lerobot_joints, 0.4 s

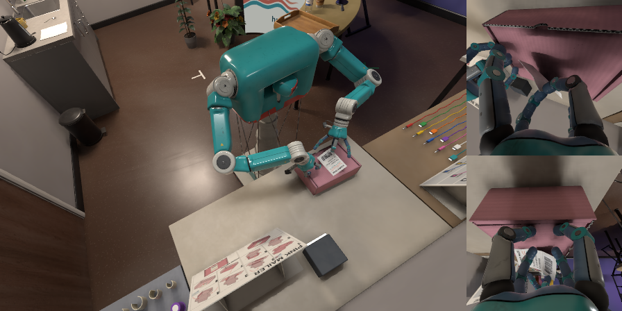R joints 51 38 -57 105 69 -68 -60, 426 -58 98, 7 47 -88, -62 71 33, 39, tips 0 -26 123, 28 0 123, 0 27 123, -26 0 123. L joints 45 38 -52 118 47 -71 22, 432 57 135, 36 -47 -81, -48 65 -59, 0, tips 0 6 111, 76 0 122, 0 -3 110, -75 0 122. Torso joints 472. Base. Camera 765 -564 1035, -53 21 -82, 51 85 -11
{"right_j1.pos": 51.4, "right_j2.pos": 37.9, "right_j3.pos": -57.4, "right_j4.pos": 104.7, "right_j5.pos": 69.5, "right_j6.pos": -68.5, "right_j7.pos": -60.1, "right_grip.pos": 31, "right_thumb_x.pos": 0.0, "right_thumb_y.pos": -26.0, "right_thumb_z.pos": 122.6, "right_index_x.pos": 27.5, "right_index_y.pos": 0.0, "right_index_z.pos": 123.3, "right_middle_x.pos": 0.0, "right_middle_y.pos": 26.7, "right_middle_z.pos": 123.3, "right_ring_x.pos": -26.3, "right_ring_y.pos": 0.0, "right_ring_z.pos": 123.1, "left_j1.pos": 45.2, "left_j2.pos": 38.1, "left_j3.pos": -52.1, "left_j4.pos": 118.5, "left_j5.pos": 47.1, "left_j6.pos": -71.0, "left_j7.pos": 22.5, "left_grip.pos": 0, "left_thumb_x.pos": 0.0, "left_thumb_y.pos": 6.1, "left_thumb_z.pos": 111.1, "left_index_x.pos": 75.7, "left_index_y.pos": 0.0, "left_index_z.pos": 121.9, "left_middle_x.pos": 0.0, "left_middle_y.pos": -2.9, "left_middle_z.pos": 110.4, "left_ring_x.pos": -75.3, "left_ring_y.pos": 0.0, "left_ring_z.pos": 121.5, "t1.pos": 471.6, "forward.pos": 0.0, "left.pos": 0.0, "turn_left.pos": 0.0}

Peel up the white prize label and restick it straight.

{"right_j1.pos": 50.7, "right_j2.pos": 37.5, "right_j3.pos": -57.8, "right_j4.pos": 103.5, "right_j5.pos": 69.5, "right_j6.pos": -67.7, "right_j7.pos": -61.1, "right_grip.pos": 41, "right_thumb_x.pos": 0.0, "right_thumb_y.pos": -38.1, "right_thumb_z.pos": 125.8, "right_index_x.pos": 29.7, "right_index_y.pos": 0.0, "right_index_z.pos": 125.1, "right_middle_x.pos": 0.0, "right_middle_y.pos": 26.8, "right_middle_z.pos": 123.2, "right_ring_x.pos": -26.5, "right_ring_y.pos": 0.0, "right_ring_z.pos": 123.1, "left_j1.pos": 44.1, "left_j2.pos": 36.0, "left_j3.pos": -53.2, "left_j4.pos": 118.8, "left_j5.pos": 42.6, "left_j6.pos": -73.4, "left_j7.pos": 27.8, "left_grip.pos": 0, "left_thumb_x.pos": 0.0, "left_thumb_y.pos": -6.8, "left_thumb_z.pos": 101.0, "left_index_x.pos": 75.6, "left_index_y.pos": 0.0, "left_index_z.pos": 122.0, "left_middle_x.pos": 0.0, "left_middle_y.pos": 17.2, "left_middle_z.pos": 86.3, "left_ring_x.pos": -75.0, "left_ring_y.pos": 0.0, "left_ring_z.pos": 121.7, "t1.pos": 471.1, "forward.pos": -0.1, "left.pos": 0.0, "turn_left.pos": 0.0}
